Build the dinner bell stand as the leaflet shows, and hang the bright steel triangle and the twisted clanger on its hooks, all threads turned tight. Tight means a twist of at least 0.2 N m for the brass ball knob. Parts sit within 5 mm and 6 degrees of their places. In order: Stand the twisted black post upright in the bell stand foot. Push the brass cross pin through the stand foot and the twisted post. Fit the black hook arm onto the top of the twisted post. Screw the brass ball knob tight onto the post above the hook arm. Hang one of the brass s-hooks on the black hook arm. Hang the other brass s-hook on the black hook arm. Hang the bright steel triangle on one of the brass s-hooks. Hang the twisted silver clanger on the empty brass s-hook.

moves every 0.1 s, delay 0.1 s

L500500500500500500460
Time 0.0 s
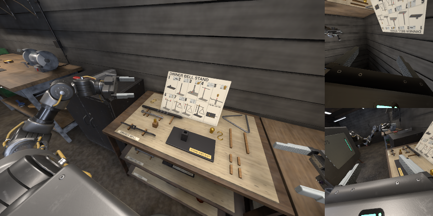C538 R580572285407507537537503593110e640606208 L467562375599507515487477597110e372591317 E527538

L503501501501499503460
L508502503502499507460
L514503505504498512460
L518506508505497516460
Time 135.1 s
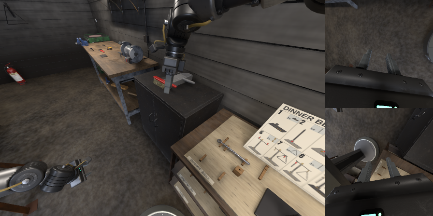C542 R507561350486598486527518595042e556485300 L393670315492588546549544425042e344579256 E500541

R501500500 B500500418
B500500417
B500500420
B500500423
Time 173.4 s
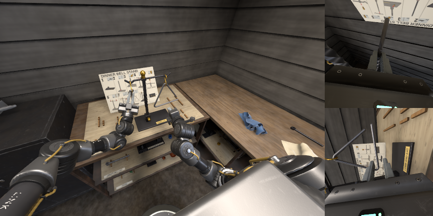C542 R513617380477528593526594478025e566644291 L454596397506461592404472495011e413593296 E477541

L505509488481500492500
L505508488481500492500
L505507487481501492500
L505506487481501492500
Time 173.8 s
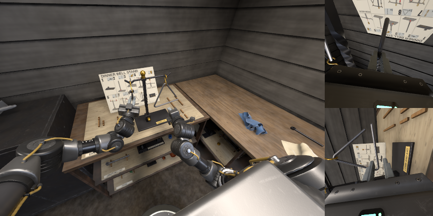C542 R513617380477528593526594478025e566644292 L456599392503486599402482500011e403587295 E477541

L506505487481500492500
L506504487481500492500
L506503487483500492500
L505503488485500493500
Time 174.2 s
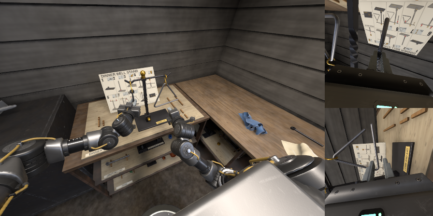C542 R513617380477528593526594478025e566644292 L458602387503512599400494504011e394584292 E477541

L504503490488501495500
L502503493492501497500
hold
L501501499498500499500
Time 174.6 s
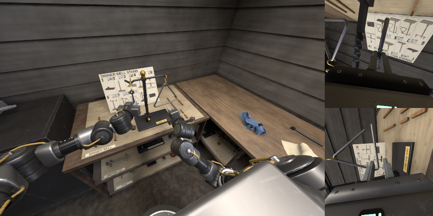C541 R513617380477528593526594478025e566644292 L460603383505526596400501505011e391589289 E477541

hold
hold
hold
hold
L500500500500500501512
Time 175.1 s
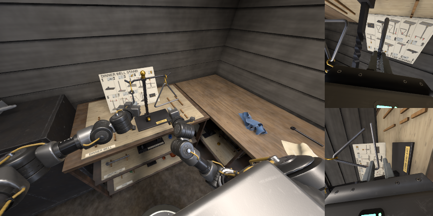C542 R513617380477528593526594478025e566644292 L460603383505527596400501505011e392590288 E477541

hold
hold
hold
hold
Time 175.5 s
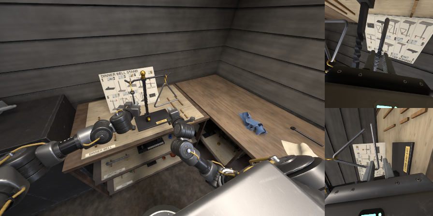C541 R513617380477528593526594478025e566644292 L460603383505527596400500505023e392590288 E477541

hold
L500496488500500500540
L500493476501500500540
L500490468503500500540
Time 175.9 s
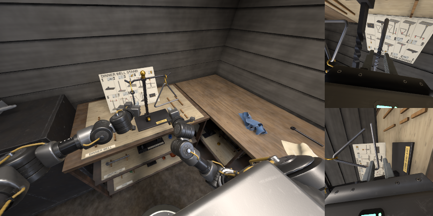C542 R513617380477528593526594478025e566644291 L460603382505527596400500505037e391590288 E477541

L499490467505500499540
L500491473506500499540
L500494480506500500540e501456514
L500495484506500500528
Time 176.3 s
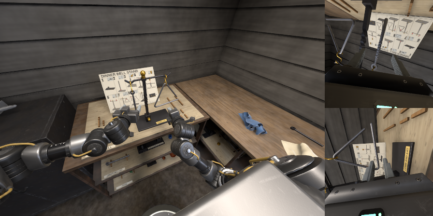C541 R513617380477528593526594478025e566644292 L459599370505522597400501505082e386582288 E477541

L499494484506499500500e524460522
Re498500500 L499494485505500500500e525488517
L501496486504500500500e520524506
L504497488504500500500e509571485
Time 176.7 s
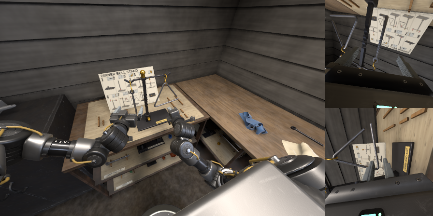C542 R513616380477528593526594478025e565644292 L459596363506514599400501506110e392568295 E477541

L498497490505499500500e502590469
L492498495504498501500e500565473
L492498499
L498499501
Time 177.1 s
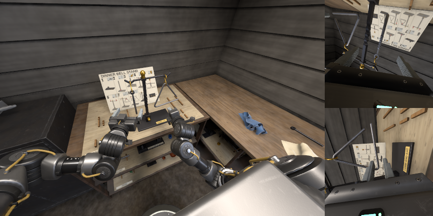C541 R513617380477528593526594478025e566644292 L459595359505510599400501505110e393594288 E477541

hold
hold
hold
L489499505501500499500e485501489
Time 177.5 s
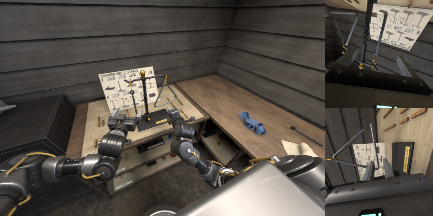C542 R513616380477528593526594478025e565644292 L458595360505509599400500505110e393595287 E477541

L478499511503501499500e469495481
L467499516504502500500
L463500517504502500500
L461500517503503500500
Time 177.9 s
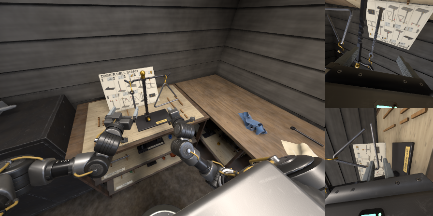C541 R513617380477528593526594478025e566644292 L452595363506506600400501506110e384593282 E477541

L462500518503503499500
L461499518503503500500
L462499518503502500500
L468500514503502500500
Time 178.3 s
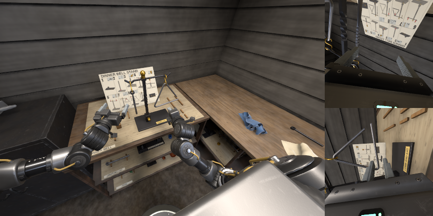C541 R513617380477528593526594478025e566644292 L437595371509501600400501509110e372585275 E477541

L476500511
L487499506501501500500
hold
hold
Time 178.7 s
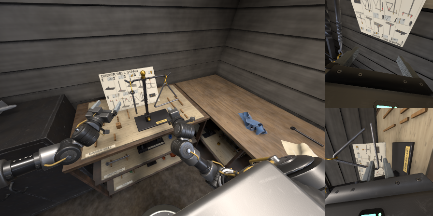C541 R513617380477528593526594478025e566644292 L427595376511498599401501511110e367582271 E477541

hold
R499501504502502501500
R498502508505504503500
R497504512508506505500
R497505515510508506500
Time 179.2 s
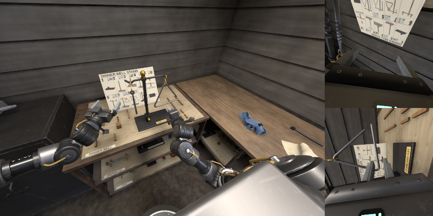C541 R512617382479525595524595480025e566644292 L427595376511498599401501511110e367582271 E477541

R496506517512509507500
R496505517513509507500
R496504515513508507500
R497504512511506506500 L500500500
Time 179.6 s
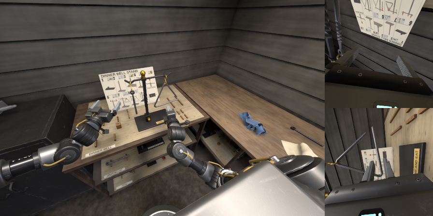C541 R511619388489509599514599493025e565645291 L427595376511498599401501511110e367582271 E477541

R497503509508505505500 Le500498501
R498502507506503503500 L500500500
R499501504
hold
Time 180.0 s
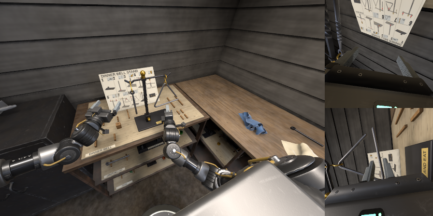C541 R510620392496496600507600505025e561645291 L427595376511498599401501511110e367582271 E477541

hold
hold
R500500506500501500500
R499499513
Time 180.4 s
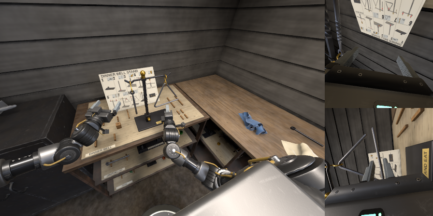C541 R510621393496495600507600506025e561645291 L427595376511498599401501511110e367582271 E477541

R499499518500501501500
R499499518
R499499517
R499499515
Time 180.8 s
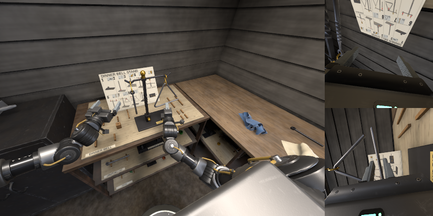C542 R510620399497495600506600506025e559644295 L427595376511498599401501511110e367582271 E477541

R499499510
hold
hold
hold
R501500500500500500476
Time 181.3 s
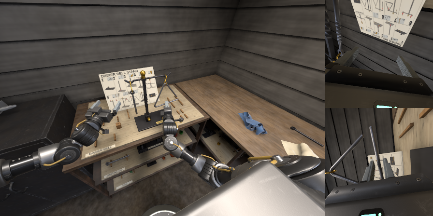C541 R509620403497495600506600506025e558642298 L427595376511498599401501511110e367582271 E477541

hold
R500500500
hold
hold
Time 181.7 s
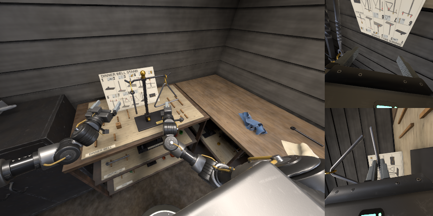C541 R510620403497495600506600506010e559642298 L427595376511498599401501511110e367582271 E477541

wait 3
R500499500
R499498500500499501500
R499496501
R499495501
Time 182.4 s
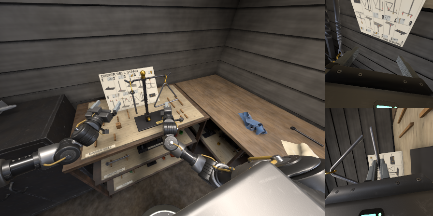C542 R509620403497495600506600505010e559642298 L427595376511498599401501511110e367582271 E477541

hold
hold
hold
hold
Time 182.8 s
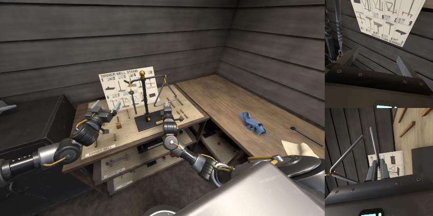C542 R509619403496495600506600505010e558642298 L427595376511498599401501511110e367582271 E477541

hold
hold
hold
hold
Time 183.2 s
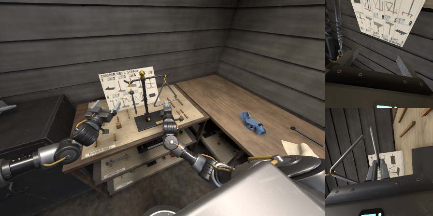C542 R509619403496495600505600505010e558642298 L427595376511498599401501511110e367582271 E477541

hold
hold
hold
hold
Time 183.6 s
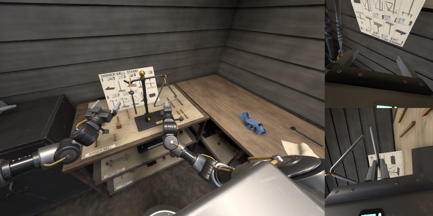C542 R509619403496495600505600505010e558642298 L427595376511498599401501511110e367582271 E477541

hold
hold
hold
hold
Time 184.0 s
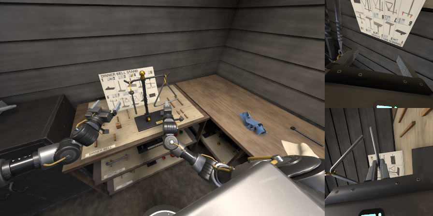C542 R509619403496495600505600505010e558642298 L427595376511498599401501511110e367582271 E477541

hold
R500499501500501499500
R500500501501502499500
R500501501
hold
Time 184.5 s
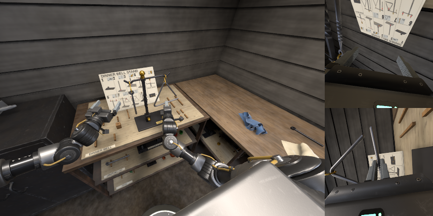C542 R509619403498495600507600505010e558642298 L427595376511498599401501511110e367582271 E477541

R501501498
R502500497
hold
hold
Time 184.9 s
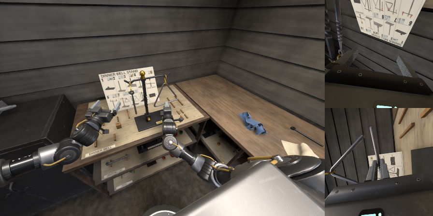C542 R509620403498494600507600506010e558642298 L427595376511498599401501511110e367582271 E477541

hold
hold
hold
hold
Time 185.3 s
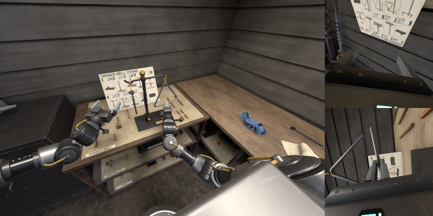C542 R510620403498494600507600506010e558642298 L427595376511498599401501511110e367582271 E477541

hold
R500500500500500500515
hold
hold
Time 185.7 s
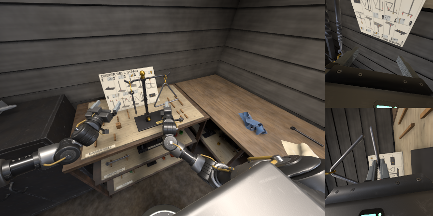C542 R510620403498494600507600506011e558642298 L427595376511498599401501511110e367582271 E477541

hold
hold
hold
R501501489500500500540 L493500492496499500500
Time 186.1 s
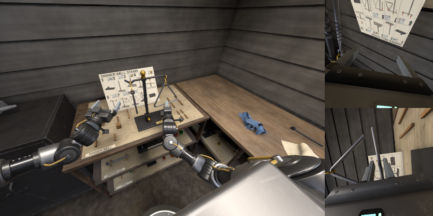C541 R510620403498494600507600506025e558642298 L427595376511498599401501511110e367582271 E477541

R502500479500500500540 L486500483492499501500
R507495470497499500540 L477499473487498501500
R514488470494499499540e512505486 L473500467483498501500e471460472
R525481475490499499540e513502493 L470500464481497502500e472451469
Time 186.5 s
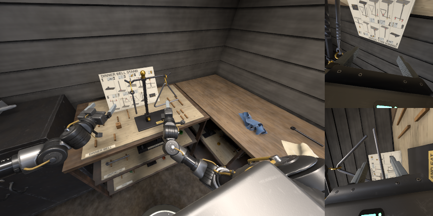C541 R511619395497497600507600503070e559644293 L421595369509511599400501509110e361577266 E477541

R533476481487499499533 L470501463480497502500e476446470
R537477485485499500500 L469501463480497502500
R536482485486498500500e486501496 L467501462480496502500
R530492487489499500500e484504491 L466501461479496502500
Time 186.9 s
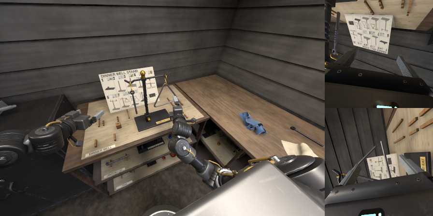C541 R523611387495514599507599486110e562645292 L409595354505535593400500505110e351558254 E477541

R523501491493499499500e492504490 L467501461479496502500
R513504496496500499500e499502494 L468500462480496502500
Re500500498 L471500465481496502500
L477501472485497501500
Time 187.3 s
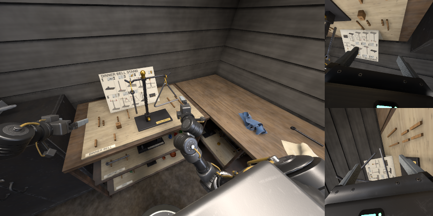C541 R531610383494523597508597477110e559646289 L396595340499558582400497501110e348542245 E477541

R500500500 L483501480489498501500
L491501489493499501500
hold
hold
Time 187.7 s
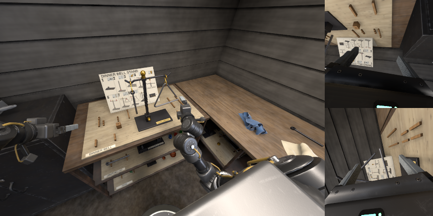C541 R531610383494523597508597477110e559646289 L390595333496568574400496499110e348535240 E477541

hold
hold
hold
hold
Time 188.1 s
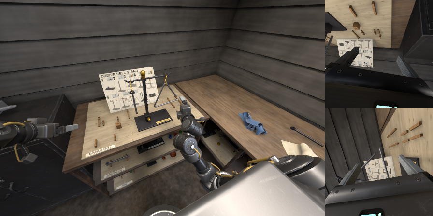C541 R531610383495523597508597477110e559646289 L390596333496568573400496499110e348535240 E477541

hold
hold
hold
hold
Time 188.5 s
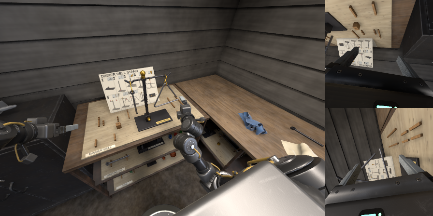C541 R531610383495523597508597477110e559646289 L390596333496568573400496499110e348535240 E477541

hold
hold
hold
hold
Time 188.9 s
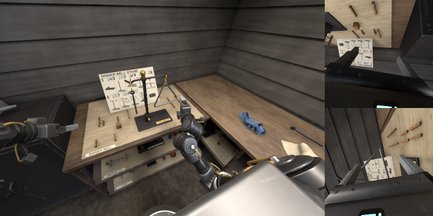C541 R531610383495523597508597477110e559646289 L390596333496568573400496499110e348535240 E477541

done
